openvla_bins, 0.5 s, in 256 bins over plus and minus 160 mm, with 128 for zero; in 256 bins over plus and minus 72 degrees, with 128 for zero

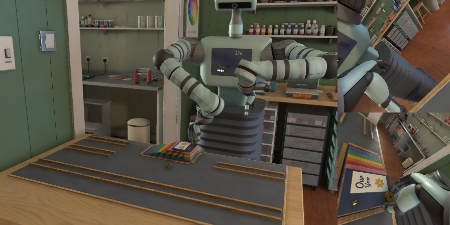R 109 117 1248, -2 97 24, -38 -23 90, 29, tips 12 19 105, 20 60 105, 6 60 105. L 317 2 1189, -5 96 28, -38 24 -89, 81, tips 13 25 94, 18 -104 95, 3 -104 96. Base. Camera 1267, 2 -97 -24

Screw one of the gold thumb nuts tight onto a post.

128 129 128 127 132 128 18 129 134 128 128 121 128 128 122 128 128 128 128 128 128 128 255 128 128 128 128 128 128 128 128 128 128 128 128
